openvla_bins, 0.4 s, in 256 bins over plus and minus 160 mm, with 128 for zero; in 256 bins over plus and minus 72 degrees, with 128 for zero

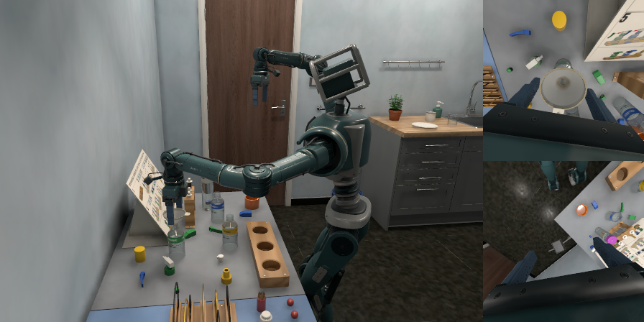R 87 -278 1618, -1 94 33, -40 30 -87, 110. L -233 188 1224, -1 94 33, 12 -32 94, 88. Base. Camera 753, 1 -94 -33

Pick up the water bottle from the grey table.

128 128 128 128 128 128 255 128 126 127 128 128 128 226 128 128 128
